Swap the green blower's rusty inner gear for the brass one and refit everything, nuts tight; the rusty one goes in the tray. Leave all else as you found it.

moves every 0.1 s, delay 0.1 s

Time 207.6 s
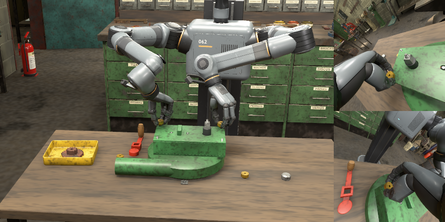C522 R491653606501600500570499571016t517531623i525565624m506564624r486543557e449589667 L547652603500600500433500575017t517469623i525436624m506437624r486457557e618581628

R501501501500512500500 L500502500500512500500
R501501501500518500500 L501502500500518500500
R500501501500533500500e482493522 L501502500500533500500e527495507
R500501501500547500500 L501502500500547500500
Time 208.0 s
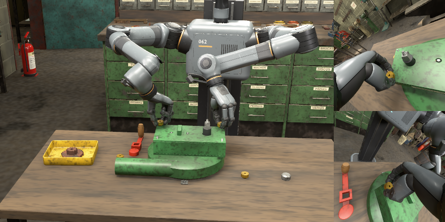C522 R491653606500600500585500553016t517531623i525565624m506563624r486543557e444588673 L547653603500600499453501588017t517469623i525436624m506437624r486457557e625580630

R501501501500553500500 L501502500500553501500e547496518
R500501501500554500500e480483541 L501502500501554501500
R500501501500550500500 L501502500501550500500
R500501500500546500500e491481532 L501502500500546500500
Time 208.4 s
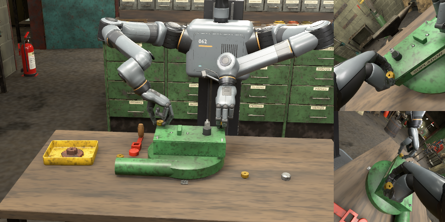C522 R491653607499600501598501478016t517531623i525565624m506563624r486543557e435581690 L547653603500600500528500596017t517469623i525436624m506437624r486457557e644578638

R500501500500541500500 L501502500500541501500
R500501500499537500500 L501502500501537500500e511489511
R500501500499534499500 L500502500501534500500
R500501500500532499500 L500502500501533500500
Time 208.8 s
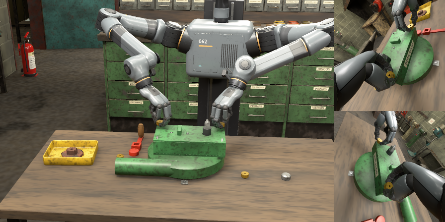C522 R491653607499600501568501427016t517531623i525565624m506563624r486543557e433576698 L547653603501600500577499563017t517469623i525436624m506437624r486457557e649575643

R500501500500531500500 L500502499500532500500
R500501500500531500500e495513504 L500502499500530500500
R500501500500530500500e495520499 L500502499500529500500e496512493
R500501499500534500500e497521493 L500502499500534499500e499533488
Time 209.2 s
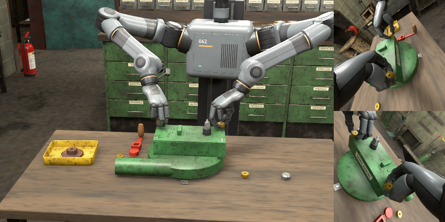C522 R491653607500600501528501404016t517531623i525565624m506564624r486543557e432581700 L548653603501600499598499521017t517469623i525436624m506437624r486457557e647574642

R501501499500541500500 L500502499501541499500e494545483
R501501499500546500500 L500502500501546500500
R500501499500550500500 L500502500501550500500
R500501499500546501500 L499502500501546500500
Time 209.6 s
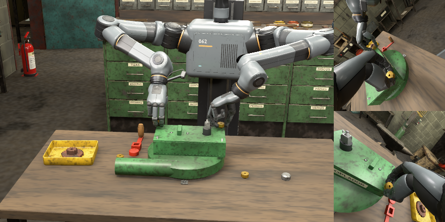C522 R491654607501600501466501406016t516531623i525565624m506563624r486543557e434587689 L548653603500600499592499460017t517469623i525436624m506437624r486457557e641589634

R500501499500527501500 L499502500502527500500
L499501501501509499500
R499500500
hold
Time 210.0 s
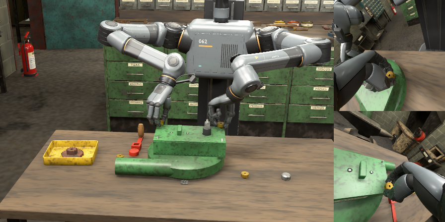C522 R492654607501600500437500422016t516531623i525564624m506563624r486543557e437588683 L547653603500600500573500432017t517469623i525436624m506437624r486457557e635592632

Rt504522492i499487496m500490496 L499501501501500500500t503477491i499513496m500509496
R498499498499500502500t501505498i500497499m500498499 L498500502502500501500t501494498i500503499m500502499
R497497496497500503500t500499500i500501500m500501500 L495498503503500503500t500501500i500499500m500499500
R498497491496501503500i500502500m500502500 L490498502503500503500t500501500i500498500m500498500
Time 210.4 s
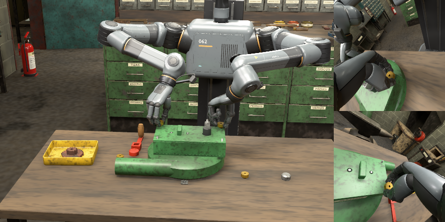C522 R491653606499600499437499422019t516528623i525564624m506563624r486543557e437588683 L547653603499600501573502432019t517472623i525436624m506437624r486457557e635593632

R499498487497501502500t500501499i500503500m500503500 L486498501503500503500i500497500m500497500e489501495
R496499484498500501500t501503499i500504500m500503500e504499493 L484499503t500497499i500497500m500497500
R492499484t502501499i501506501m500505501r500499502e503496496 L484500507t500499498i501494500m500494500r500501502
R488500488i500504501r500499505 L485500512t501497499i500496501m500495501r500501505
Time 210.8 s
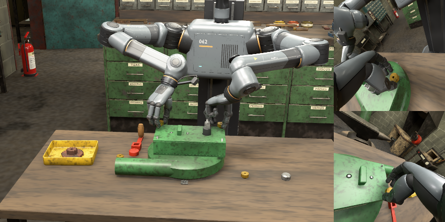C522 R491653601497600496437494422033t517517624i525568624m506566624r486543557e439588680 L543652603495600504573506432032t516482624i525433624m506434624r486457557e632593630

R485500493t499507499m500504501r500499505 L489500515t502493499r500501505
R483500499t497508499m500502500r500499505 L495499517t504489499r500501505
R483500505t495508499r500499505 L502499518t507487499m500499500r500501505
R486500512t492506499r500499504 L509499514t508490500r500501504
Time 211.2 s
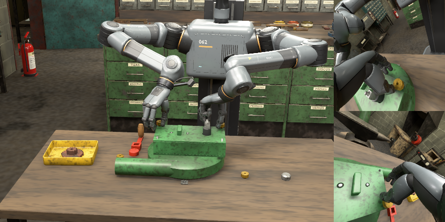C522 R486653597497600495436494423030t523524623i526571625m506571625r487541563e437588683 L539652607495600504572507431036t510481623i526429625m506430625r487459563e632593630

R495500516t492500500r500499503 L515500510t511492500r500501503
R503500515t494496500 L517499501t509498501
R509500511t497495500 L516501494t505503501
R511501506t499494501 L511501489t502505501
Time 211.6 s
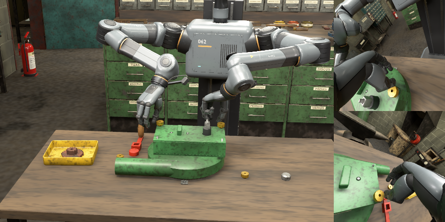C522 R484652604496600495437494423027t513528622i526571625m506571625r487540567e436587686 L544652611495600504572506431024t521469622i526429625m506429624r487460566e637593632

R511501503t502494501 L506501487t500508502
R513501500t504494502 L501501487t497511502
R513500496t506495501 L496501487t494511502
R509500491t507498501 L491501488t493511501
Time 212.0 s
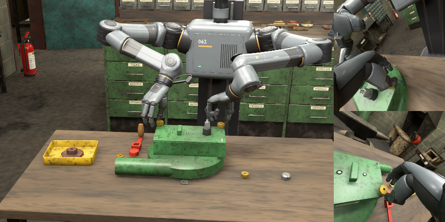C522 R489653605496600495437494423034t511520623i526571625m506571625r487540567e437588683 L546652607496600505573507432028t526473623i526429625m506429624r487460566e636594632

R504501488t507501500 L487501492t492507500e486499494
R499501488t504503500 L485500499t491501499e488498495
R494500490t502506500 L485499505t493497499e492500497
R490499491t500507500 L488499509t495493499e495501498
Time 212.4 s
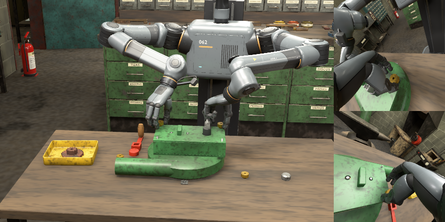C522 R491653600496600496437494422039t519516624i526571625m506571625r487540567e439588680 L542652604496600505573506432042t516487624i526429625m506429624r487460566e632593630

R488500493t499510499 L492500512t499491500e498499499
R484500497t496511499 L497500515t502490500e505497502
R483501503t494509498 L502500516t506489500
R486500511 L509500513t508491500
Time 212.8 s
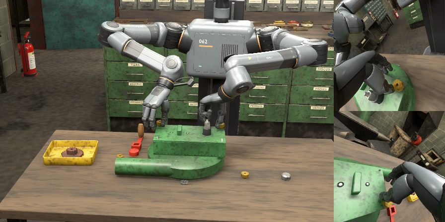C522 R486653597497600495437494423031t524524624i526571625m506571625r487540567e437588682 L539652608495600504573507431035t508481623i526429625m506429624r487460566e633593630

R495500516t493501499 L515500508t510494500
R502500515t494496500 L517500500t509500500
R508500510t496495501 L515501493t507504501
R511501507t498493502 L511502488t504507502
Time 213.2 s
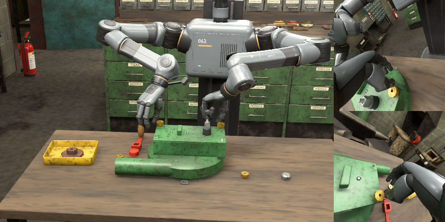C522 R484653604496600495437494423025t514529622i526571625m506571625r487540567e435588686 L543652611495600504572506431023t518468622i526429625m506429624r487460566e637593632

R511501504t501493502 L507502487t501510502
R513501500t503492502 L502501486t497513502
R513501495t505494501 L497501486t494515502
R510501490t506497500 L492501488t492514502
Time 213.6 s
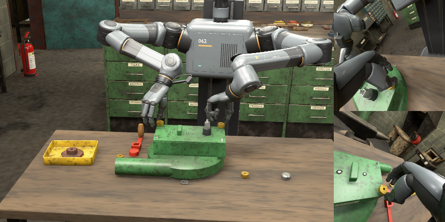C522 R489653605496600495437494423034t511520624i526571625m506571625r487540567e437589683 L546652607496600505573507432028t526473623i526429625m506429624r487460566e636593632

R504501488t506501500e505498491 L487501492t492508501
R498500489t504503500 L485501498t492502500
R494499490t503505500 L486500505t494498499e490498496
R490499491t501508499 L489499509t496494499e493496497
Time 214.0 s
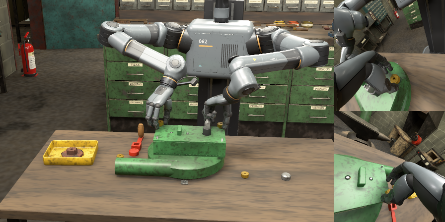C522 R491653601496600496437494422040t519515624i526571625m506571625r487540567e439588680 L542653604495600505573507432042t515487624i526429625m506429624r487460566e632594630

R487500493t499510499 L493499511t499491499
R484500497t497512498 L497499514t502489499
R483500503t494511498 L502499516t505488500
R485500511 L508499515t509487500
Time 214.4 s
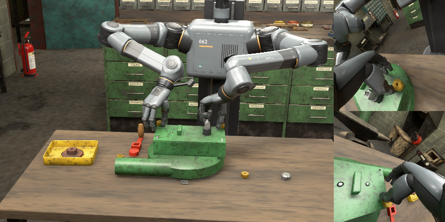C522 R487653597497600495437494423032t524523623i526571625m506571625r487540567e437588682 L539653607495600505573507432039t508484623i526429625m506429624r487460566e633593630

R493500516t492502500 L514500510t512490500
R502500516t493497501 L518500502t512496500
R509499511t496496501 L517501494t508501501
R511500506t498495501 L513502488t505505501
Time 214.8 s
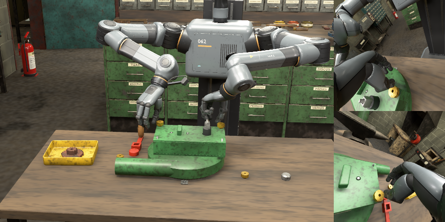C522 R484653604496600495437494423026t514529623i526571625m506571625r487540567e435588687 L543652611495600504572506431023t519468622i526429625m506429624r487460566e637593632

R511501503t501494501 L507501487t501508502
R513501500t503493501 L501501487t498511502
R513500496t505494501 L497501487t494513502
R510500491t507496501 L492501487t493513502e488500495
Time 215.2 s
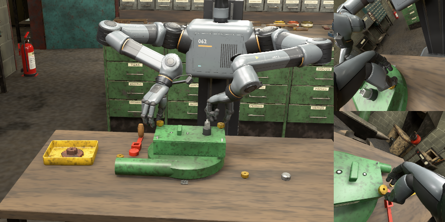C522 R488653606496600495437494423033t511522623i526571625m506571625r487540567e437589684 L546652607496600505573507432025t527470622i526429625m506429624r487460566e636594632

R505501487t507500500 L488501489t488511501e486499494
R499502486t505502500e505498492 L485501497t491504500e488500495
R496501490t503504500 L485500501t491498500e490502496
R501499494501500499500t501506500 L489499498498501498500t495495500e488499496
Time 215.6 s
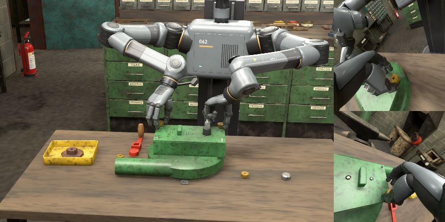C522 R491653600496600496437494422038t519516624i526571625m506571625r487540567e439588680 L542653604496600505573507432042t516487624i526429625m506429624r487460566e631594630

R507500498503500498500t499508499 L495500493t497493500e491498498
R507500506t499507499 L507501491498500499500t502494499
R505500514501500499500t498502500 L517501494499499499500t504496499
R499500518501500498500 L520500503498499498500
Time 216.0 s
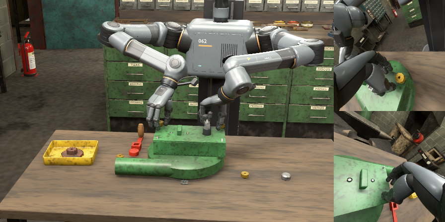C522 R493653602498600499437498423031t519524623i526571625m506571625r487540567e439588680 L542653601498600503572503431034t514479624i526429625m506429624r487460566e631593630

R494500516502500498500t498499500 L517500508498500498500
R495500509t499499500 L509500506499500498500
hold
hold
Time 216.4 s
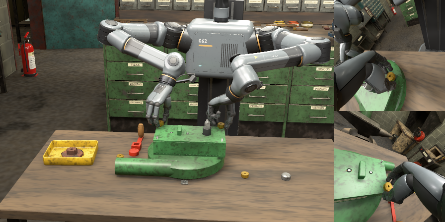C522 R491653607500600500437500422032t517523624i526571625m506571625r487540567e437587683 L547653603500600500573500432032t516478623i526429625m506429624r487460566e635592632

hold
hold
hold
R499500501
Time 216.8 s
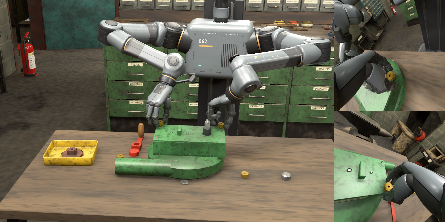C522 R491653607500600500437501422032t517523624i526571625m506571625r487540567e437587683 L548653603501600501573500432032t516478623i526429625m506429624r487460566e635592632

hold
hold
hold
R498499497499500501500 L497499503500500502500
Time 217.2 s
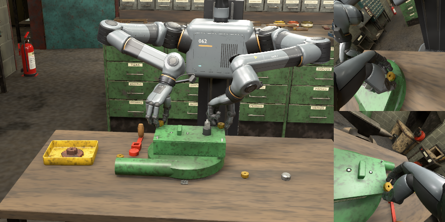C522 R491653607500600500437501422032t517523624i526571625m506571625r487540567e437587683 L547653603501600501573500432032t516478623i526429625m506429624r487460566e635592632

R496499493497500502500 L493499505501500503500
R498499490497500503500 L490499502503500504500
R501499489497500503500 L488499499503500504500
R500500487 L487500500t500495500
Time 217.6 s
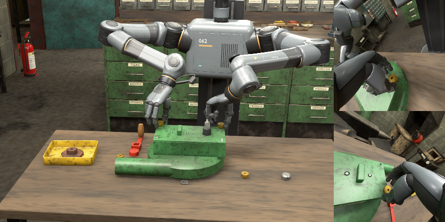C522 R491653603497600497437495422037t516518624i526571625m506571625r487540567e438588681 L544653604495600503573506432037t516483624i526429625m506429624r487460566e634594631

R496500487t501506499 L487500504t501493500
R492500489499500500500t501508499 L488500509t501492500e493497497
R488500492t500511499 L490500512501500500500t502489499
R483500497t498511498 L494500516t504487499
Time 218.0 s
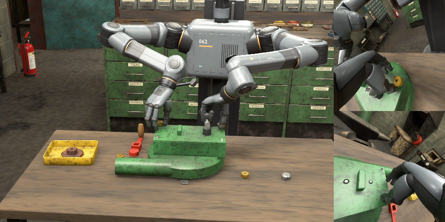C522 R489653598497600496437494422035t521520624i526571625m506571625r487540567e439589680 L540653605495600504573506432040t512485624i526429625m506429624r487460566e632593630

R482499503t496509498e494496511 L499499518t507486499
R486499511t493506499e494495512 L507499516t510485499
R494499516t494500500e494496512 L515500513500500499500t513487499
R502499515t497496501 L522501507499499498500t511494499
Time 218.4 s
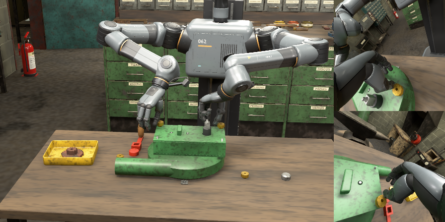C522 R483653601497600496437494423025t516529622i526571625m506571625r487540567e436588685 L541652611496600504572506431025t518470623i526429625m506429624r487460566e635592631

R508499510t500494501 L524501500498499498500t504500500
R510501506t502493501 L518502491t498506501
R512501505t503492501 L509501483t495509501
R514500502t505491502 L500500481499500498500
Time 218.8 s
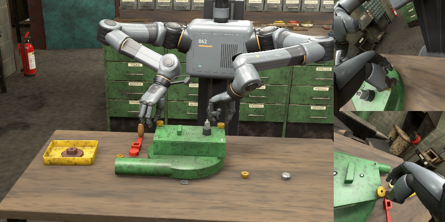C522 R486653605496600496437494423028t512526622i526571625m506571625r487540567e436588686 L549653608497600502573503432028t519473623i526429625m506429624r487460566e639592633

R515499497t507492502 L496500483497500497500
R512499492t507497501 L497500489
R507499489t506501500 L498500496
R501500489t503503500
